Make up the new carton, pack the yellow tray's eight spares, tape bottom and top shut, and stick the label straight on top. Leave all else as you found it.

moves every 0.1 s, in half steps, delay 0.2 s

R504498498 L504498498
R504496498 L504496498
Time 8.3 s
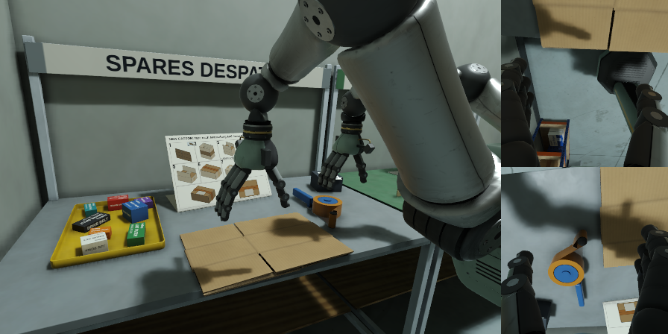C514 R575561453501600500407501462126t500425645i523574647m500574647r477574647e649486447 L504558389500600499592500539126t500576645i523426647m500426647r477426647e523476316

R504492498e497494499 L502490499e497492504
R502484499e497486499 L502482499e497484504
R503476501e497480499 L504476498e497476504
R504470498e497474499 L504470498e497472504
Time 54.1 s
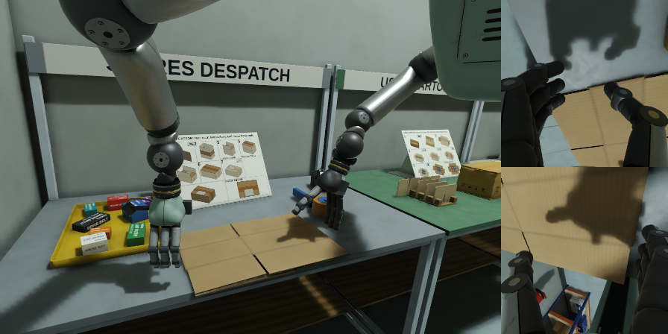C514 R553587439463591483583541538126t500424645i523574647m500574647r477574647e635474473 L456593393500600499491501600048t500534645i523468647m500468647r477468647e462476333

L502498499
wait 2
E494500
E475498
E444495
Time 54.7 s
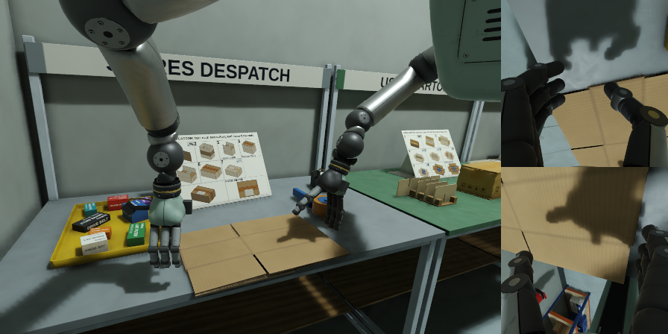C514 R553587439463591483583541538126t500424645i523574647m500574647r477574647e635474473 L456593393500600499491501600048t500534645i523468647m500468647r477468647e462476333

E411492
E382489
E363488
E357487
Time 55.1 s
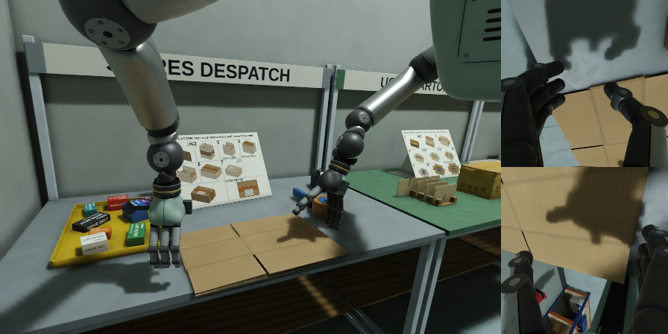C514 R553587439463591483583541538126t500424645i523574647m500574647r477574647e635474473 L456593393500600499491501600048t500534645i523468647m500468647r477468647e462476333

E364488
E382489
E412492
E447495
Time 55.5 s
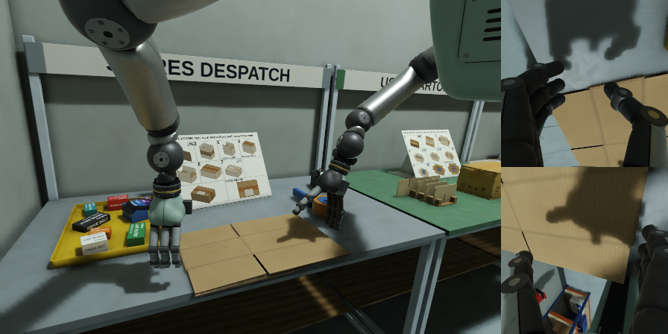C514 R553587439463591483583541538126t500424645i523574647m500574647r477574647e635474473 L456593393500600499491501600048t500534645i523468647m500468647r477468647e462476333

hold
hold
hold
hold
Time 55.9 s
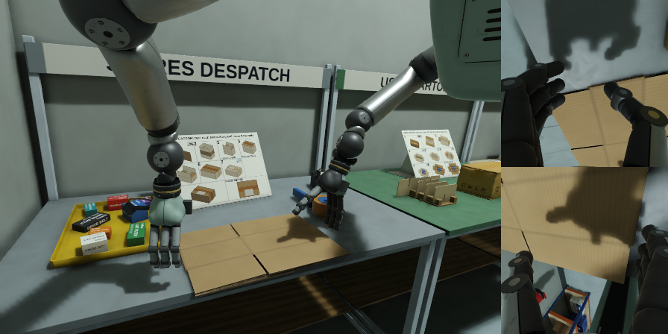C514 R553587439463591483583541538126t500424645i523574647m500574647r477574647e635474473 L456593393500600499491501600048t500534645i523468647m500468647r477468647e462476333

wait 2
E502501
E516505
E544512
E578520
E610529
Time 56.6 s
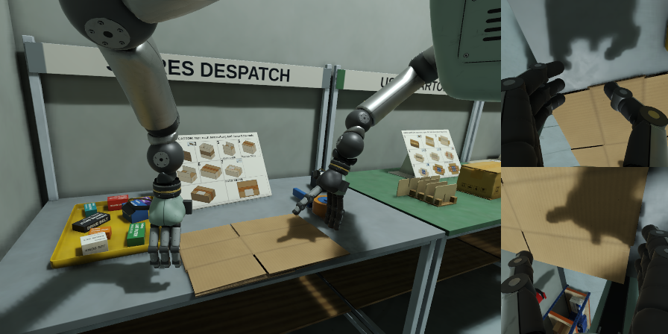C514 R553587439463591483583541538126t500424645i523574647m500574647r477574647e635474473 L456593393500600499491501600048t500534645i523468647m500468647r477468647e462476333

E631534
E640537
E635536
E617531
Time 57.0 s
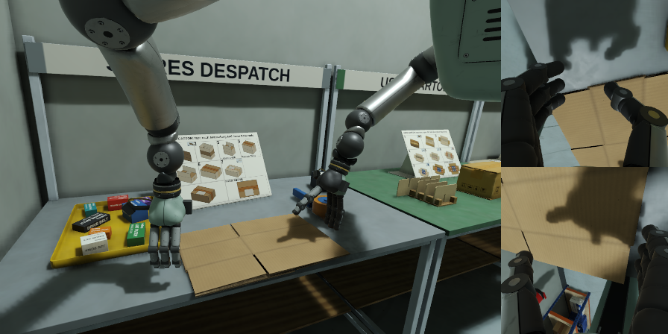C514 R553587439463591483583541538126t500424645i523574647m500574647r477574647e635474473 L456593393500600499491501600048t500534645i523468647m500468647r477468647e462476333

E587523
E551513
hold
hold
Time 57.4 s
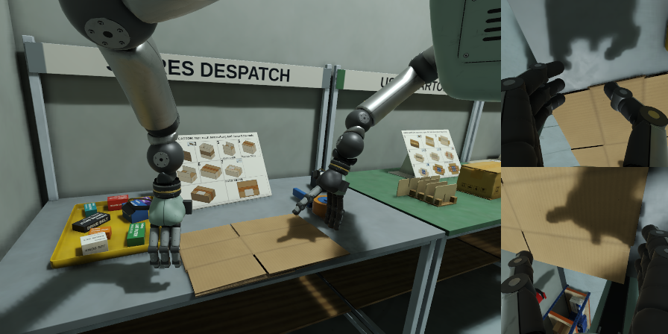C514 R553587439463591483583541538126t500424645i523574647m500574647r477574647e635474473 L456593393500600499491501600048t500534645i523468647m500468647r477468647e462476333

hold
hold
hold
hold
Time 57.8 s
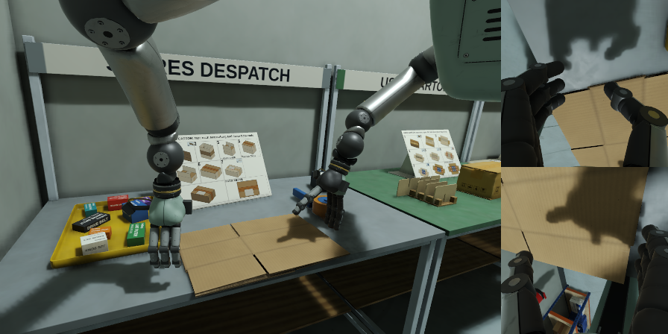C514 R553587439463591483583541538126t500424645i523574647m500574647r477574647e635474473 L456593393500600499491501600048t500534645i523468647m500468647r477468647e462476333

R456506514514496488500 L520486455507494500500t500502500i500498500m500498500r500498500
R411512530526490477500e348500496 L536474412514490503500t500506500i500495500m500494500r500494500
R389510533531488474500e318492480 L538472391517488503500t500509500i500491500m500491500r500491500
R391512532531490471500e317498457 L541474394518490502500t500511500i500489500m500489500r500489500
R394512537530490469500 L554486414520492501500t500512500i500488500m500488500r500488500
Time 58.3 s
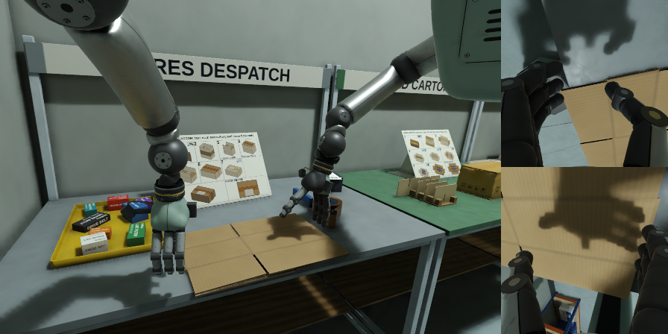C514 R538590445476597495585523548126t500424645i523574647m500574647r477574647e611474472 L462588378498600506485493599057t500538645i523463647m500463647r477463647e458473312

R396512540529490472500 L574500434523496501500t500513500i500488500m500488500r500488500
R403512546523494484500 L591518459528502502500t500513500i500488500m500488500r500488500
R409512551518498497500 L601532476532506504500t500513500i500488500m500488500r500488500
R411512557516500506500 L607538482535508505500t500513500i500489500m500488500r500489500
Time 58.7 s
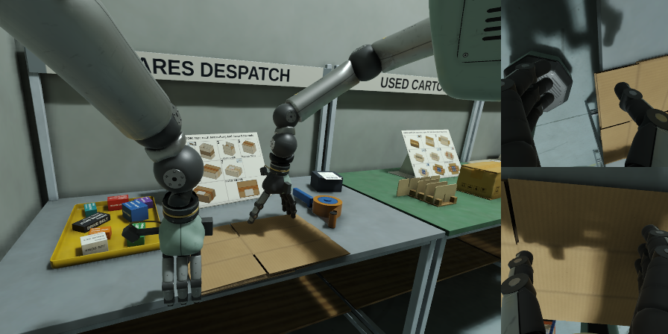C514 R515593454494599514583497555126t500424645i523574647m500574647r477574647e578475457 L476588364496597524483476595084t500551645i523449647m500449647r477449647e460473288

R414514555515500507500 L605538483535508505500t500513500i500489500m500489500r500489500
R432520542511500505500 L595536483533506506500t500512500i500489500m500489500r500489500
R455524529509500503500 L585534485531504506500t500510500i500488500m500489500r500490500
R474526515508498504500 L585538492531504506500t500508501m500491500r500491500
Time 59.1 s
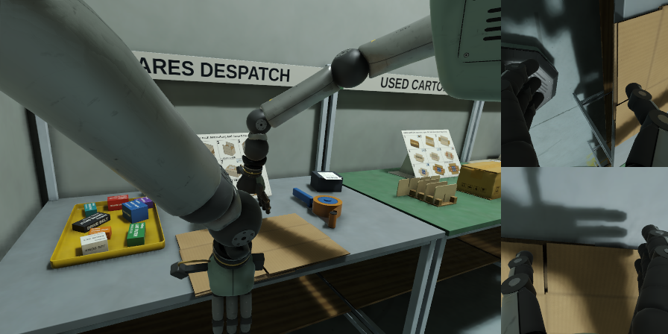C514 R497596466491597523584495555126t500424645i523574647m500574647r477574647e564483439 L499596360495588547488453587113t500566645i523435647m500435647r477435647e466482278

R493526497 L588546504532504507500t500505500i500495499e537590528
R512522482501500502500 L591554522533504506500t500505500
R519510472 L588558539533502506500t500503499i500499500
R522500465 L586562547531502506500
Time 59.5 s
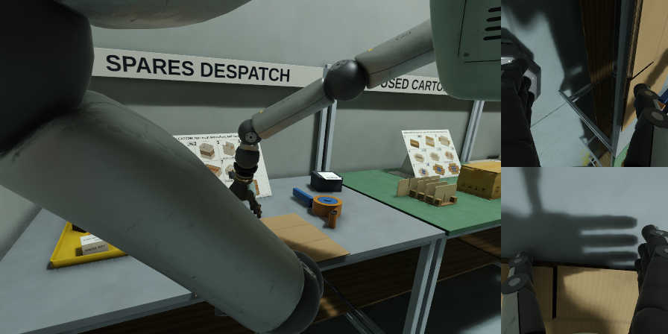C514 R494602466490596526583494555126t500424645i523574647m500574647r477574647e560489429 L517606361494575565492434575126t500574646i523427646m500426647r477426647e475500282

R520496462e521494534 L584562551531502506500
R514482471 L584562551532500504500
R507454493 L583560549531500503500
R521448492496500498500 L578556546528502502500
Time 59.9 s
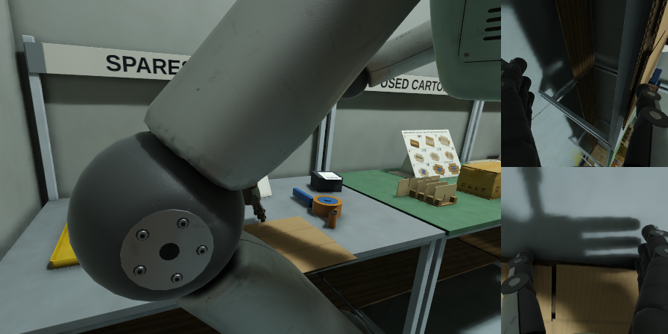C514 R497601459490596526583494555126t500424645i523574647m500574647r477574647e564487438 L535619372492558581494418558126t500576645i523426647m500426647r477426647e494523292

R556470468488500496500 L566548542524500503500
R582494446484500494500 L545532527514500503500
R590498440483500493500 L522514511506500501500
R590500437482500491500 L504502502
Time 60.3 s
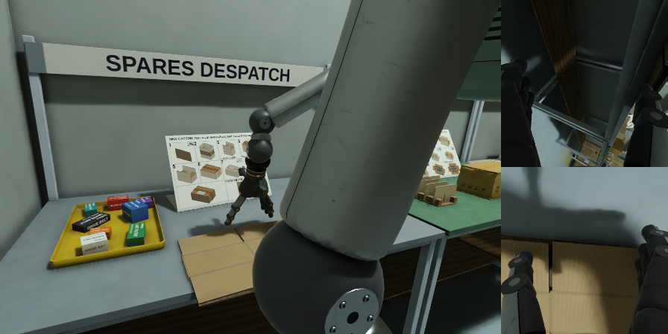C514 R507594452492598519583496555126t500424645i523574647m500574647r477574647e572480450 L549629381492542590496409542126t500576645i523426647m500426647r477426647e519536299

R589502436482500491500
R588504434482500491500
R585504441483500493500
R566508454487500495500
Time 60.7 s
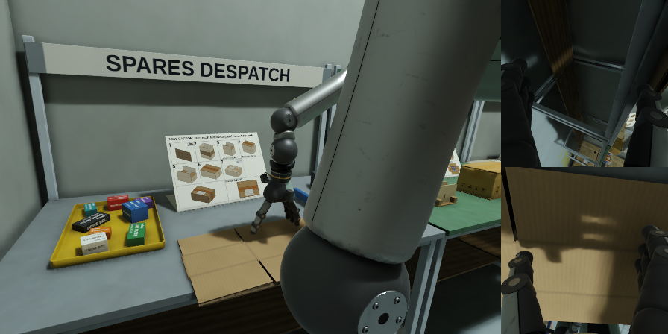C514 R527595438498600507583498556126t500424645i523574647m500574647r477574647e584481459 L549630381491542590495409542126t500576645i523426647m500426647r477426647e521536300

R533518477
R508524494
R500526500
R499520498
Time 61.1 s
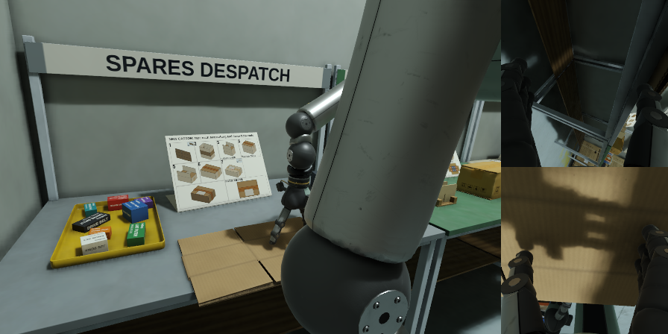C514 R536598432500600501583500556126t500424645i523574647m500574647r477574647e589483461 L549630381491542590496409542126t500576645i523426647m500426647r477426647e520536300

R502508499
hold
hold
hold
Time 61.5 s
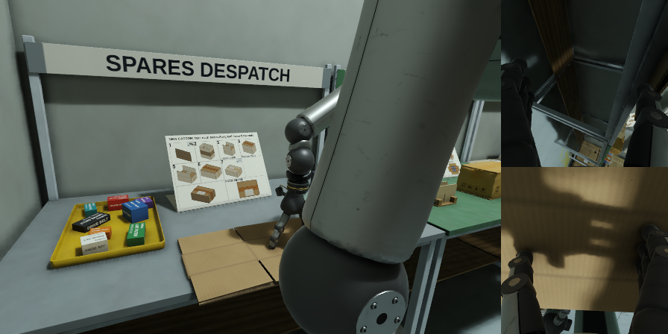C514 R536601432500600500583500556126t500424645i523574647m500574647r477574647e589485460 L549630381491542590496409542126t500576645i523426647m500426647r477426647e520536300

Rm500499500
L500500500
L498500501
Rt500501499
L500500500
hold
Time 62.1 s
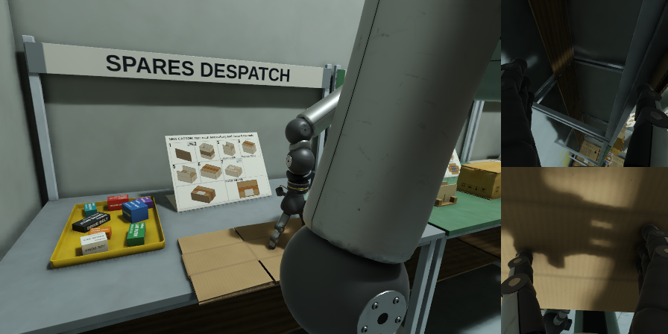C514 R536601432500600500583500556126t500424645i523574647m500574647r477574647e589485460 L549630381491542590496409542126t500576645i523426647m500426647r477426647e520536300

R502500499
L499498503
Rt500501501 L491498526
L481500550
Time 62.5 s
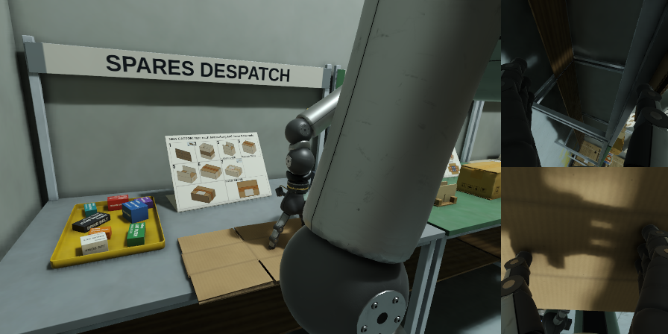C514 R535601432500600500583500556126t500424644i523574647m500574647r477574647e588485460 L548630381491542590496409542126t500576645i523426647m500426647r477426647e520536300

L478496556500498500500e486498536
Rt500502501 L481490547
L488478528
Rt500502502 L495466506
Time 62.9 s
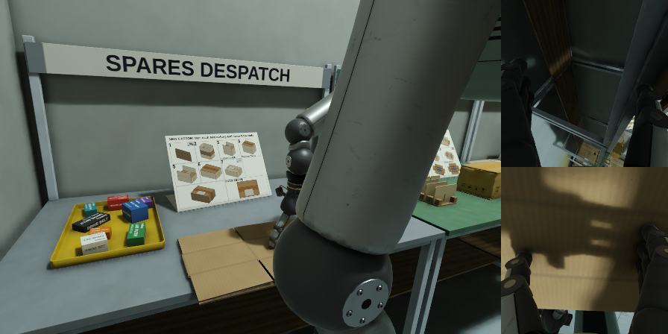C514 R536601432500600500583500556126t500424644i523574647m500574647r477574647e588485460 L544629391490542590495409542126t500576645i523426647m500426647r477426647e518536306

L498460497
L499460498
L500474500
Rm500501500 Lt500505498
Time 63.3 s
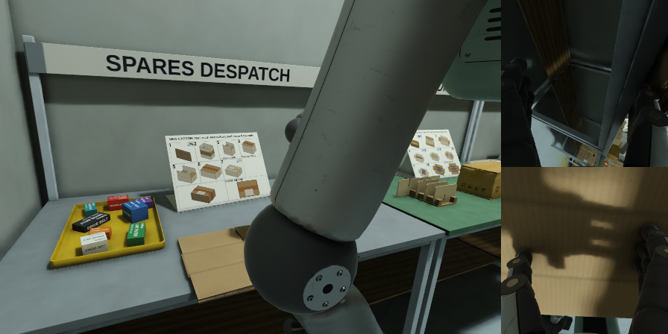C514 R535600432500600500583500556126t500424645i523574647m500574647r477574647e589485460 L543623393491543590495410542126t500572646i523426647m500426647r477426647e510533305

Lt500507497
Lt500508497
Rt500503500m500499500 L502494499t500509496
Rm500499500 L500488493
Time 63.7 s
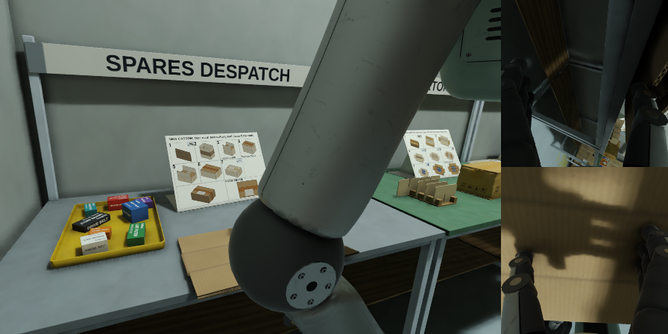C514 R535600433499600500583501556126t500424645i523574647m500575647r477574646e589484460 L543621393491542590495409542126t500571647i523426647m500426647r477426647e509533305

L498482487t500509495
L497480482t500510495
L499480484t500511494
Rt500505502 L499486491t500513494
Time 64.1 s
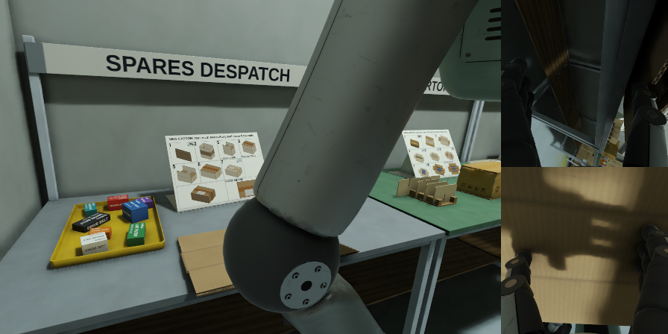C514 R535600433499600500583501555126t500423644i523574647m500574647r477575646e589484460 L542619392491543590495410542126t500571647i523426647m500426647r477426647e507532303

Rr500499501 Lt500514493
Rt500506503r500498501 Lt500515493
Lt500516492
Rt500507504 L502500499t500516492
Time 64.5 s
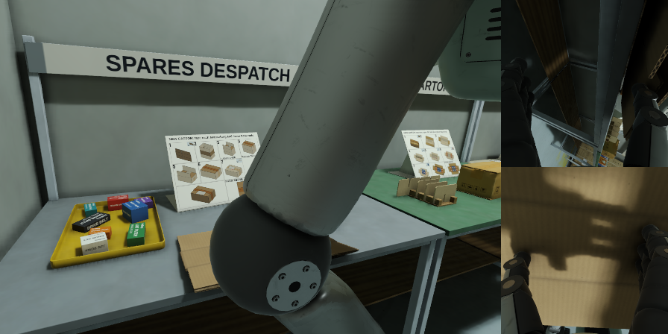C514 R535599433499600499583502555126t500422643i523574647m500574647r477575646e589484461 L542617390491543590495410543126t500571647i523426647m500426647r477426647e506531302

L502524499t500517492
Rt500508504 L501546497t500516492
L497546482t500513493
L494530467
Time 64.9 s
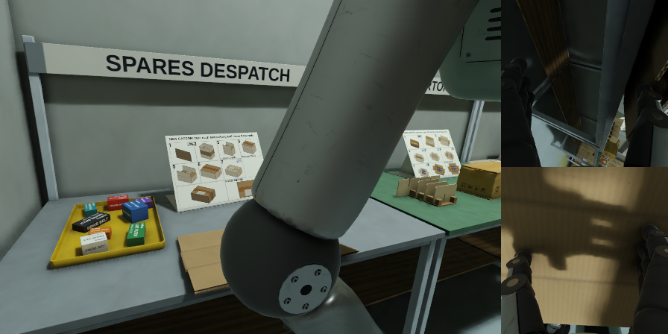C514 R535600432499600500583501555126t500423645i523574647m500574647r477574647e589485460 L542623390491542590495409542126t500580643i523426647m500426647r477426647e510533303

Rt500507503 L490512454t500506496
Rt500506502 L481498448t500502498
L468486457t500499500e466484480
Rr500499500 L461482471t500493504
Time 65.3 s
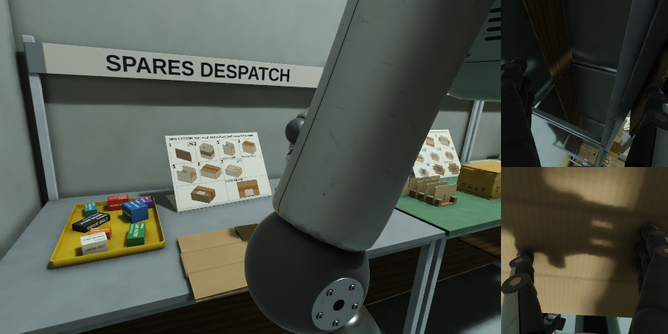C514 R535601432500600500583500556126t500426646i523574647m500574647r477574647e589485460 L539626382490542590495409542126t500586639i523426647m500426647r477426647e512533299

Rt500503501 L456480479t500491505
L459480480t500492505
Rt500502500 L475486488
Rt500501500
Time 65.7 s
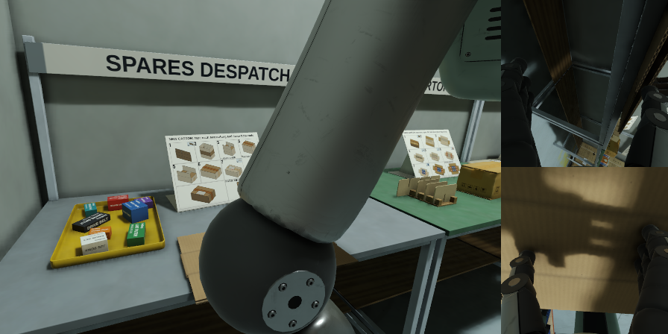C514 R535601432500600500583500556126t500427646i523574647m500574647r477573647e589485460 L530622376490542590495409542126t500579643i523426647m500426647r477426647e503529295

L502498499t500498501
Rt500501500r500501500
Rt500501500 L502500499
Rt500500501 L501504504
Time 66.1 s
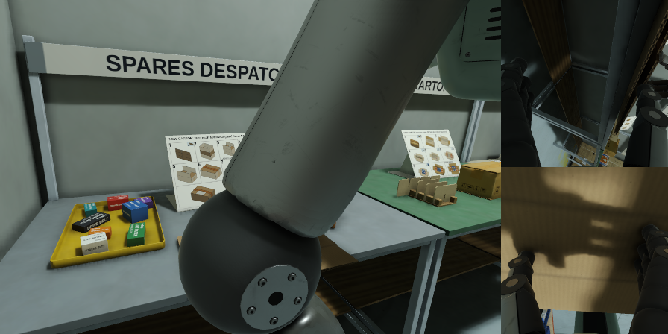C514 R535601432500600500583500556126t500426645i523574647m500574647r477573647e589485460 L529622376491542590495409542126t500576645i523426647m500426647r477426647e502528294

Rt500500501 L501508509
L499506513
L499502513
Rt500500499 L497500507
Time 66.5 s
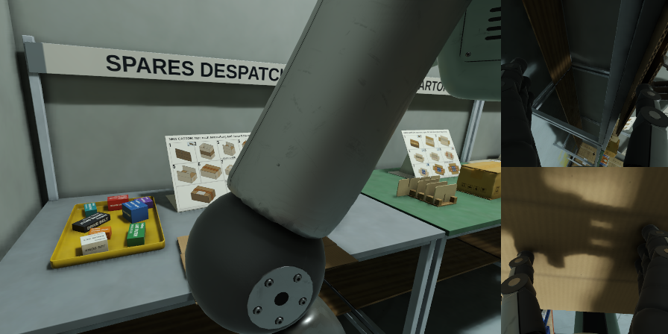C514 R535601432500600500583500556126t500425646i523574647m500574647r477574647e589485460 L529623377491542590495409542126t500576645i523426647m500426647r477426647e503529296

hold
Rt500499499
hold
hold
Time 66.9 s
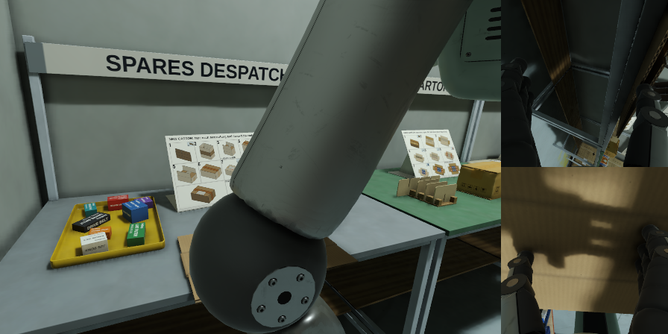C514 R535601432500600501583500556126t500425645i523574647m500574647r477574647e589485460 L528623378491542590495409541126t500576645i523426647m500426647r477426647e503529296

L500498507506500501500
L500498510514500503500
L501498512517500503500
L502498513517500503500
L500498517516500501500
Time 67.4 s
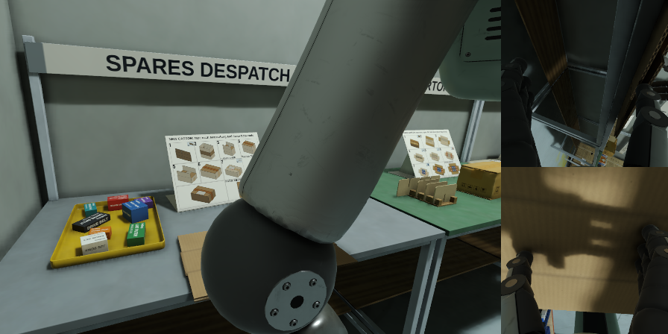C514 R535601432500600500583500556126t500424645i523574647m500574647r477574647e589485460 L528623380490535593496406535126t500576645i523426647m500426647r477426647e509532297

L499500516513500501500
L498500508508500502500
L499500503
hold
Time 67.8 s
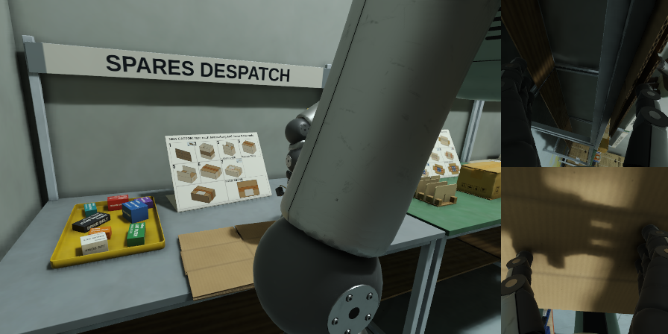C514 R535601432500600501583500556126t500424645i523574647m500574647r477574647e589485460 L527623383490524596497403524126t500575645i523426647m500426647r477426647e518535300

Lt500500499
L503500501
R502502499 L514500493494500499500t500501499
R502504499 L531504488487500499500
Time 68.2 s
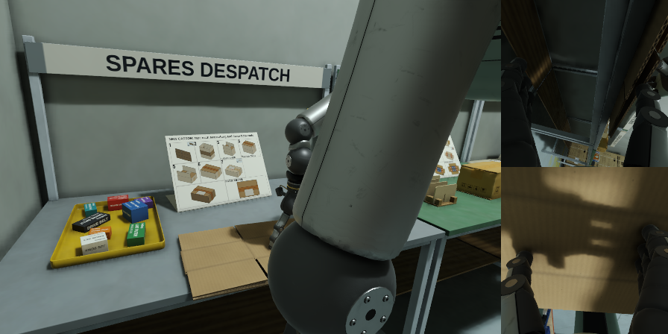C514 R535601432500600500583500556126t500424645i523574647m500574647r477574647e588485460 L527623383490524597498403524126t500575645i523426647m500426647r477426647e518536300

R502506499 L553510500484498499500
R502506499t500500501 L570514517486500497500
L560510524
R502506499i500499500r500499500 L538504523497500499500t500500501
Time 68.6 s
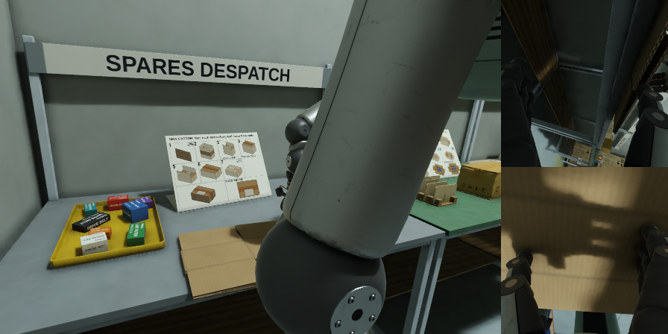C514 R535601432500600500583500556126t500424645i523575647m500574646r477575647e589485460 L536624383490532594496405532126t500576644i523426647m500426647r477426647e517535300

L515502511
R501506497
Rt500501500 Lt500499500
hold
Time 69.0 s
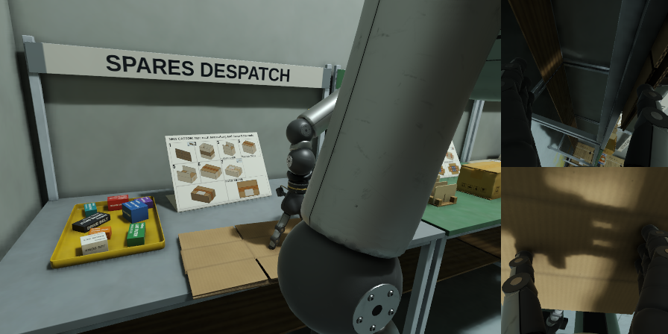C514 R536601433499600500583501556126t500423645i523574647m500574646r477574647e589485460 L543626387490534593496406534126t500577645i523426647m500426647r477426647e520536302

Rt500501500 L500498500
L499496503
L499492506
Rt500502500 L498488504
